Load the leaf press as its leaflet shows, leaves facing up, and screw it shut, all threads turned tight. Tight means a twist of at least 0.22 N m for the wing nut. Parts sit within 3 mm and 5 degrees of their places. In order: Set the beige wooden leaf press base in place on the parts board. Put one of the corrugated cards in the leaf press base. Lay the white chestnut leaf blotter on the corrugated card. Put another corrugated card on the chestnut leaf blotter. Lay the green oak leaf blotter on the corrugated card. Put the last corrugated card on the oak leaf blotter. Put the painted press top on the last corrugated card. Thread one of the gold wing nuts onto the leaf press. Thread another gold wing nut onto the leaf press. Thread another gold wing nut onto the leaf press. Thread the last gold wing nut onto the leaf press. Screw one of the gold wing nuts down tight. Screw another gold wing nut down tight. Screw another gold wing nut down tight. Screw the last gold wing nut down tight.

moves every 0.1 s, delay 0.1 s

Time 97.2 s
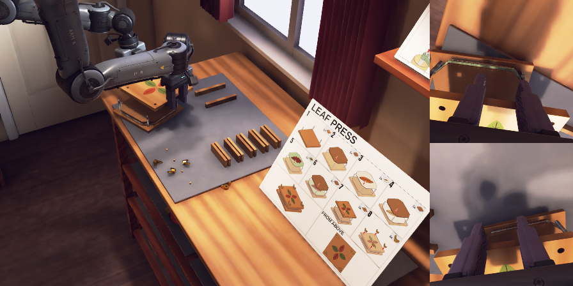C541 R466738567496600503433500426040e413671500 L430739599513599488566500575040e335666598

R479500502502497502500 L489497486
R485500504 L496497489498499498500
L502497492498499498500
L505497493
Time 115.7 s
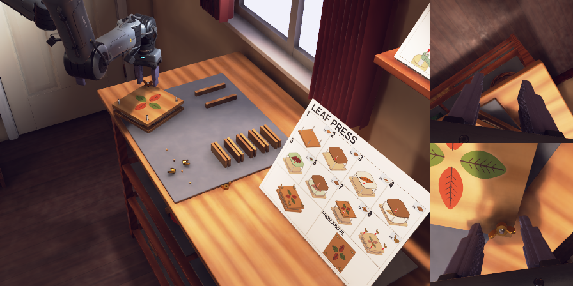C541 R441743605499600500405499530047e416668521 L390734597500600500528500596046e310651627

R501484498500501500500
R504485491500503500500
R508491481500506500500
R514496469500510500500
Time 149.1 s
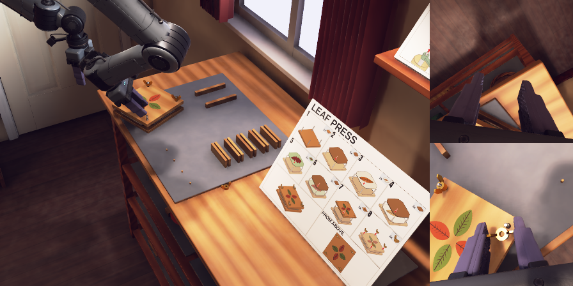C541 R443737558558581510501511401033e470649503 L390734597500600500528500596046e310652625

R505503499
R507505499
R506507499
R504508499
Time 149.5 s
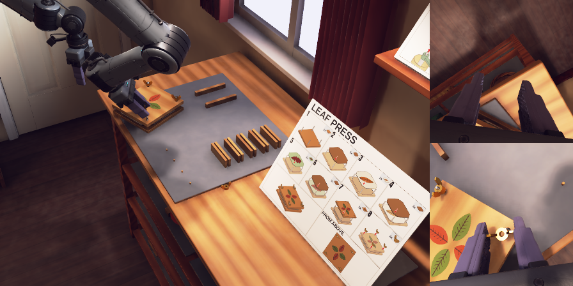C541 R446738558558581510500511401033e470649501 L390734597500600500528500596046e310652625

R501506500
R500503500
hold
hold
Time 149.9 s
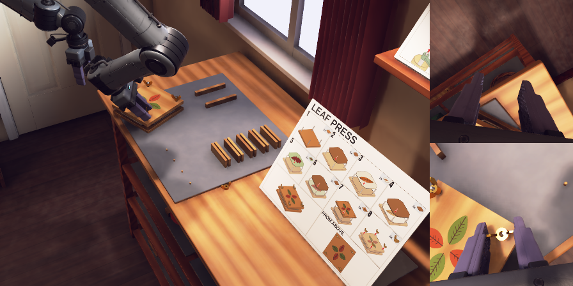C541 R446741558558581510501511401033e469650500 L390734597500600500528500596046e310652625

hold
R501501500
R501502500
R500503500
R500504500
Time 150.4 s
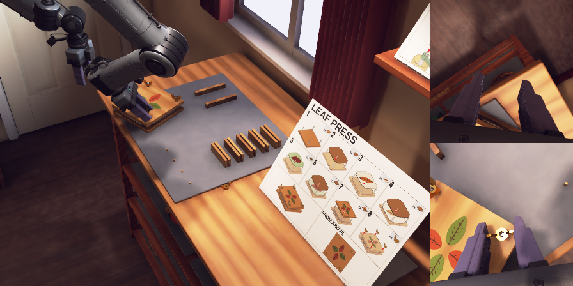C541 R447741558558581510501511401033e469651500 L390734597500600500528500596046e310652625

R500504500
R500503500
hold
hold
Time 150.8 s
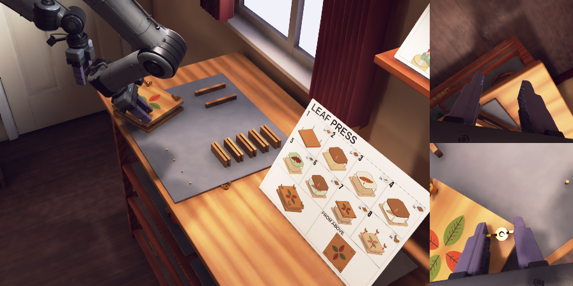C541 R447743558558581510501511401033e468651499 L390734597500600500528500596046e310652625

hold
R500500500500500500508
hold
R499500500500500502500
R499500500499500504500
R499501500499500507500
R497502501499499511500
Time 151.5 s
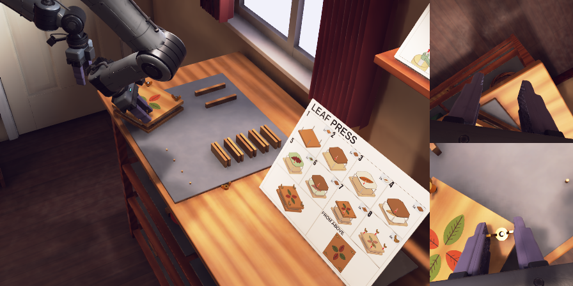C541 R447743558554584509500510401033e466653493 L390734597500600500528500596046e310652625

R496502500498499513500
R496502501498500514500
R498501501498500515500
R498501501498500515500e448516471
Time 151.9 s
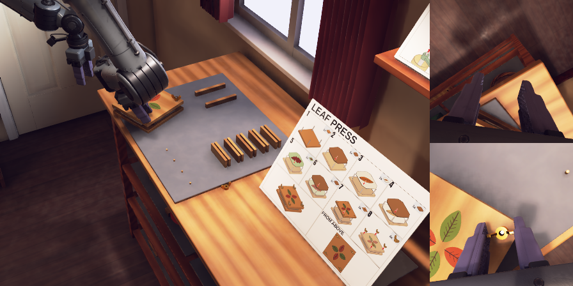C541 R446744558539592506499507400033e455657478 L390734597500600500528500596046e310652625

R498502501498500514500
R500502501498500514500
R499502500498500514500
R499502500498500513500
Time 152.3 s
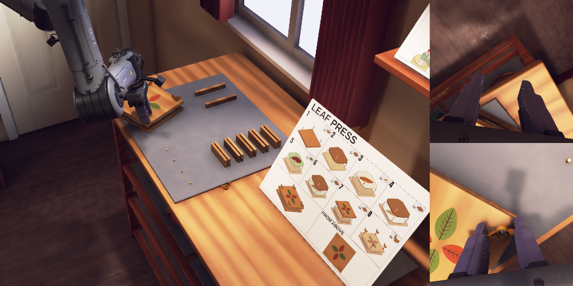C541 R445744558518598503498503400033e430665470 L390734597500600500528500596046e310652625

R499502499498500511500
R500502499499501507500
R500502499499501504500
hold
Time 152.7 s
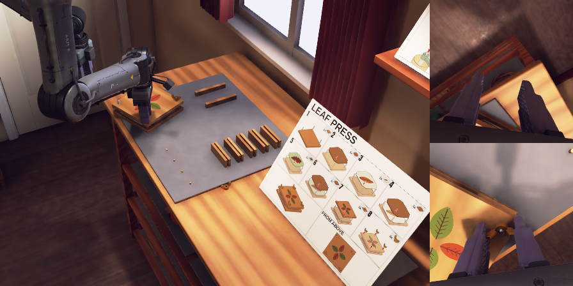C541 R444745558501600501498501400033e411669477 L390734597500600500528500596046e310652625

hold
R501501499499500500513
hold
hold
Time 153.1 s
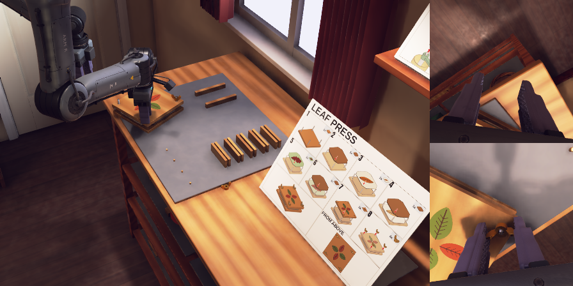C541 R444745558499600500497500400033e410669479 L390734597500600500528500596046e310652625

hold
hold
R501499501500500499500
hold
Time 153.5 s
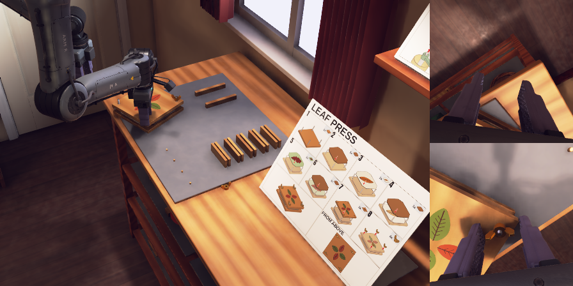C541 R444745557499600500497500400046e410669479 L390734597500600500528500596046e310652625

R500496500
R500491500500500500497
R501484500500501500500
R502479499500504500500
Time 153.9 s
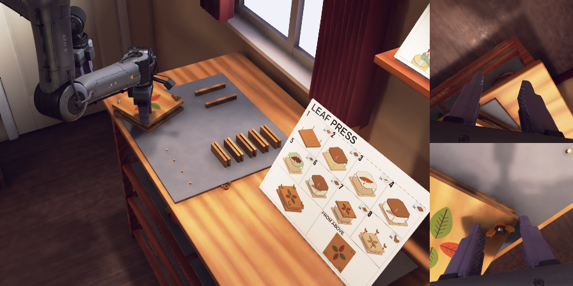C541 R444743557500600500497500400046e409669479 L390734597500600500528500596046e310652625

R506483494500512500500
R511490488500522500500
R519495480499534500500
R524498476500543500500
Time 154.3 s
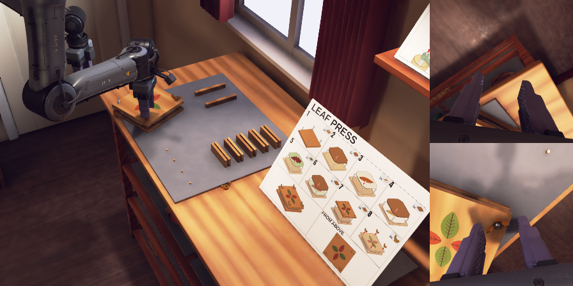C541 R448736553500600500472500404043e400668480 L390734597500600500528500596046e310652625

R526500474500548500500
R527500472499550500500
R528500472499551499497
R527500472500551499497
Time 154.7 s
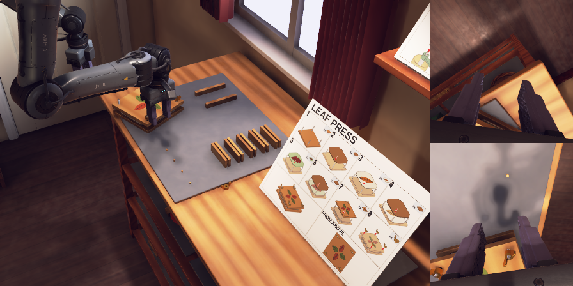C541 R458736543499600500420499440043e395668482 L390734597500600500528500596046e310652625

R527499471500551499500
R527499472499550499500
R528500472499550500500
R528500472500551500500
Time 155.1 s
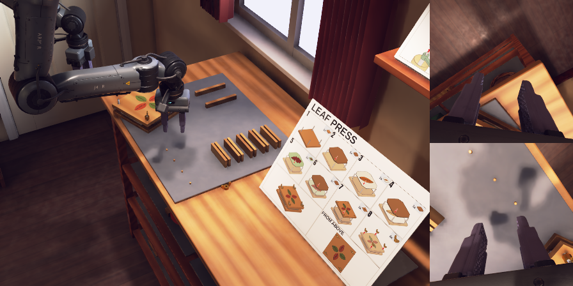C541 R470736531500600500401500514040e392668487 L390734597500600500528500596046e310652625

R527499472500551499500
R528499472499550499500
R528499472499550500500
R527500472499550500500
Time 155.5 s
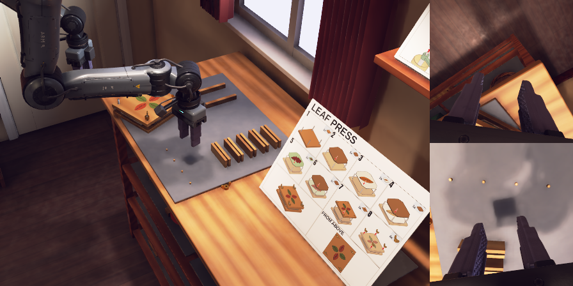C541 R483735518500600500440500580040e396669494 L390734597500600500528500596046e310652625

R527500472499550500500
R528500471500550499500
R528499472500551499500
R527500473499550500500
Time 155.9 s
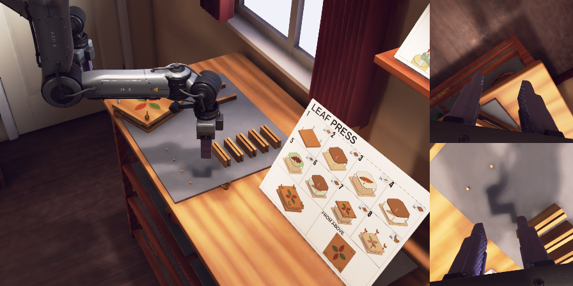C541 R495735506500600500513500599040e407671498 L390734597500600500528500596046e310652625

R525504474499545500500
R521509477500539499500e531498514
R515516484500529499500e526497520
R510522491499517500500
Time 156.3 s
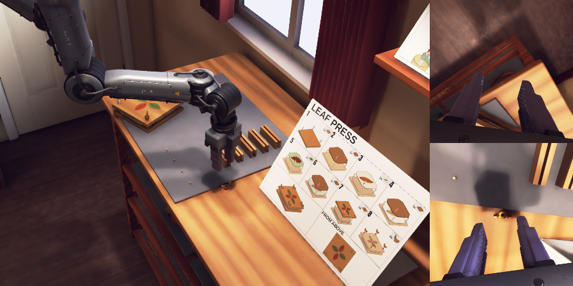C541 R506737494500600500574500567040e421671503 L390734597500600500528500596046e310652625

R504520496499508500500
R500514500
R499507500
hold
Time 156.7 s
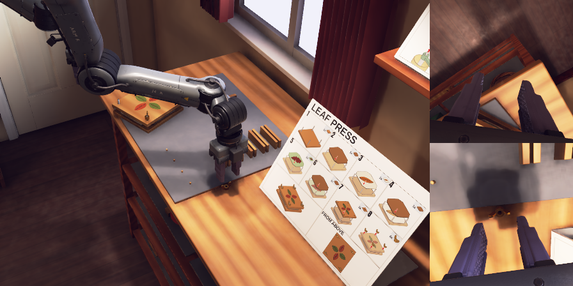C541 R508745492500600499584500554040e427670509 L390734597500600500528500596046e310652626

hold
hold
R500503500
R500506500
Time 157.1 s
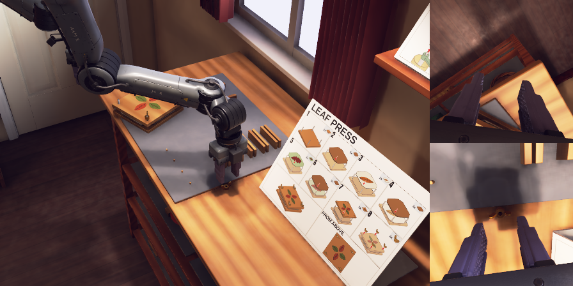C541 R508746492501600499584500554040e426670509 L390734597500600500528500596046e310652625

R500511499501501501500
R500516498
R500518499
R499517501
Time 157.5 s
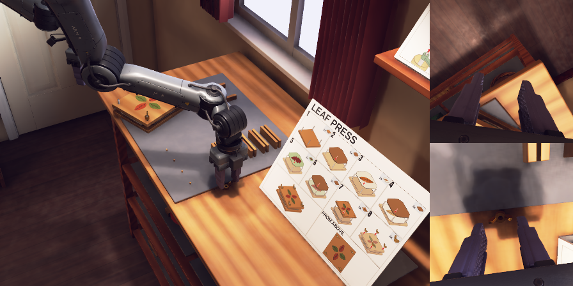C541 R508752491500600500585500553040e429669511 L390734597500600500528500596046e310652626

R499513500
R501508500
hold
R500501500
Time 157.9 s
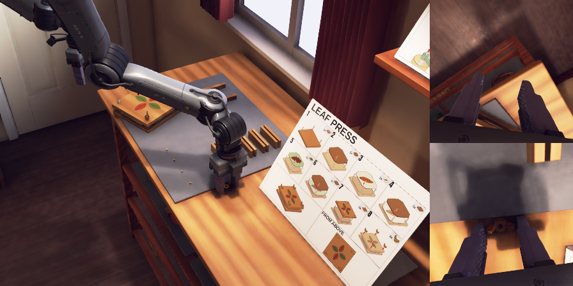C541 R508757491500600500585500553040e431668513 L390734597500600500528500596046e310652626

R499500500500500500460
hold
hold
hold
hold
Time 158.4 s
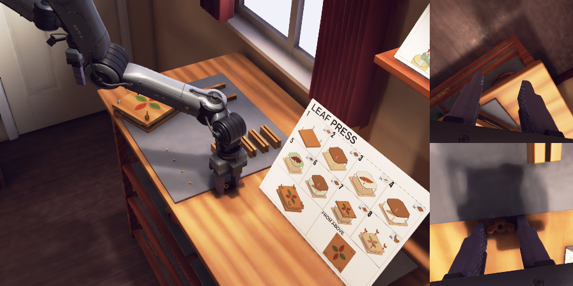C541 R508757491500600500585500553040e431668513 L390734597500600500528500596046e310652625

hold
hold
hold
R500495500
R500487500
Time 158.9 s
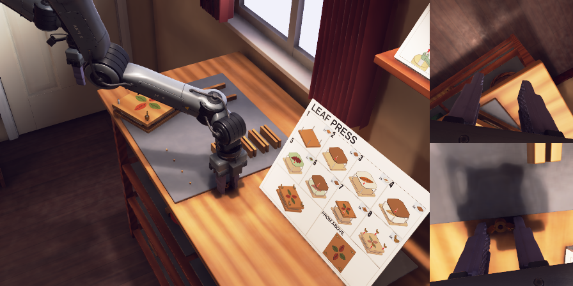C541 R508757492500600500585500553033e431668513 L390734597500600500528500596046e310652625

R498476501500499500500
R495466505500496500500
R486461513500490500500
R477461523500483500500
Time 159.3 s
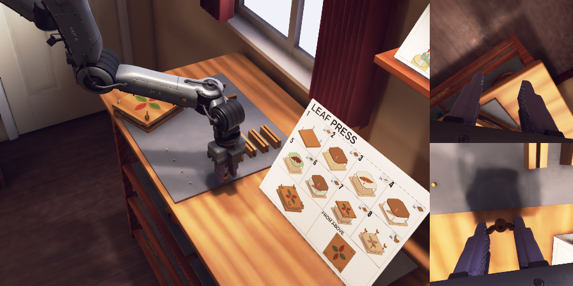C541 R505742494501600500580500560033e422670507 L390734597500600500528500596046e310652625

R467471533501476501500
R461482539501472501500
R459492542500470501500
R459498543500469501500
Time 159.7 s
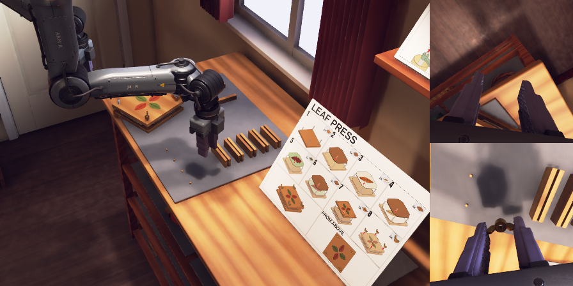C541 R492733508500600500556500583033e410671497 L390734597500600500528500596046e310652625

R459500543501469500500
R459500542501469500500
R459500542501469500500
R459500542500469500500
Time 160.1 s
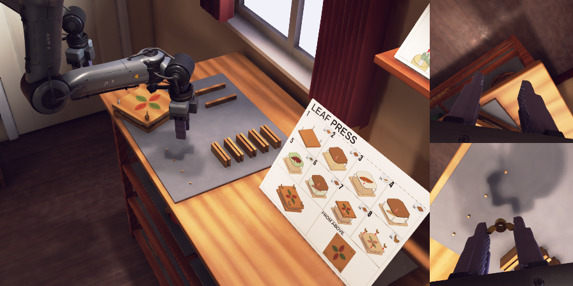C541 R473733527500600500512500599033e398669489 L390734597500600500528500596046e310652625

R459500543500470500500
R459500542501470501500
R459499542501469501500
R459499543500469500500
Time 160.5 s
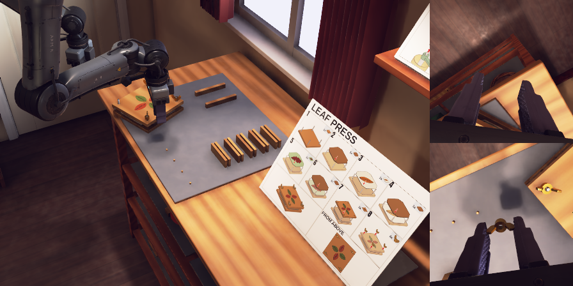C541 R455733545500600500466500594033e398668480 L390734597500600500528500596046e310652625

R461500542500470500500
R460500542501470501500
R459500543501469501500
R460500542501470500500
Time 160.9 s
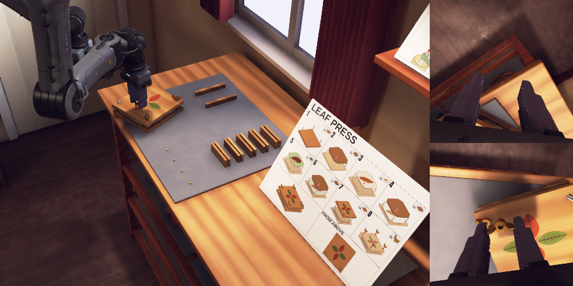C541 R437733563500600500427500569033e408669479 L390734597500600500528500596046e310652626

R465500539500473500500
R469501533500476500500
R478501524501483501500
R487501514500490501500
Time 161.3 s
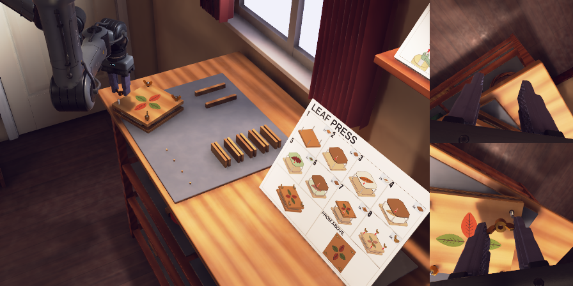C541 R422733579500600500407500536033e414671489 L390734597500600500528500596046e310652626

R495501506500495500500
hold
hold
hold
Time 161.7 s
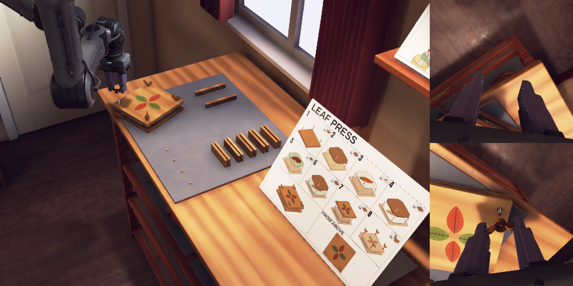C541 R419733581500600500404500530033e413671492 L390734597500600500528500596046e310652626

R500502500
R501505500
R500508499
R500510499
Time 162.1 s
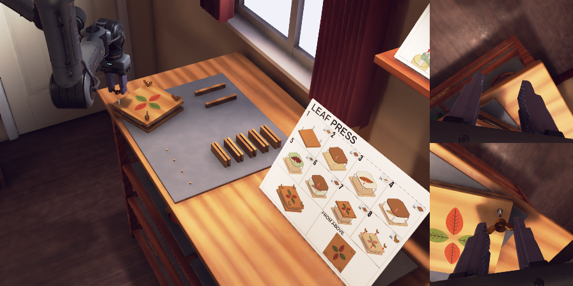C541 R420735581500600500405500530033e413671492 L390734597500600500528500596046e310652625

R500510499
R500509500
R500508500
R500508500
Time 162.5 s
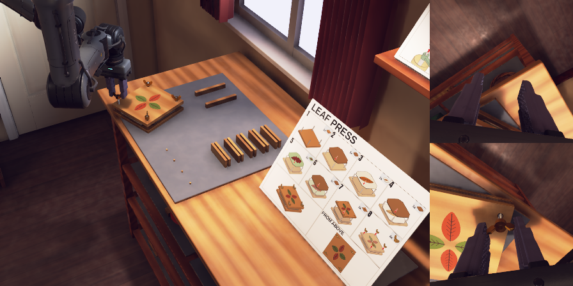C541 R420740581500600500405500530033e411671493 L390734597500600500528500596046e310652625

R500508500
R500508500
R500506500
R500503500
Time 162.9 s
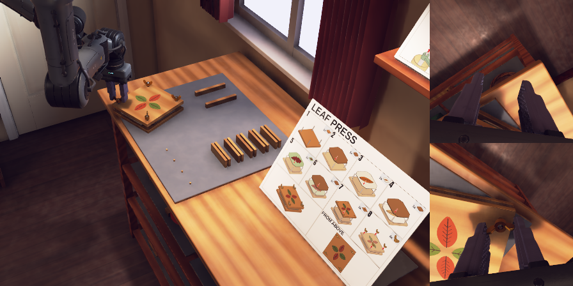C541 R420743581500600500405500530033e410671493 L390734597500600500528500596046e310652626

R500502500
hold
hold
R500500500500500500513
hold
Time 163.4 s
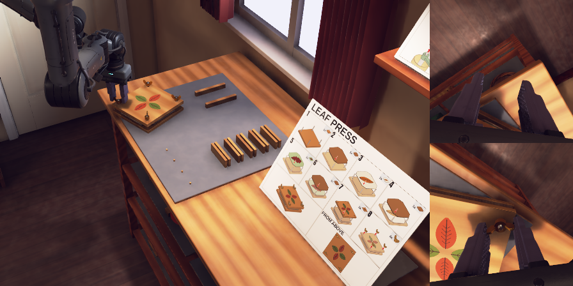C541 R420743581500600500405500530033e409671493 L390734597500600500528500596046e310652625

hold
hold
hold
hold
L500500500500499500500
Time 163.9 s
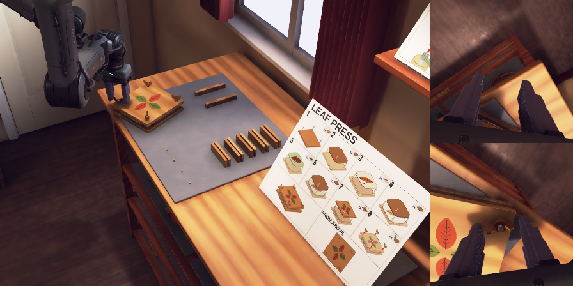C541 R420743581500600500405500530046e409671493 L390734597500600500528500596046e310652625

R500496500 L502500503500495500500
R500491500 L505501506500488500500
R501485499500499500500 L509501510500476500500
R503482497500497500500 L513501514500466500500
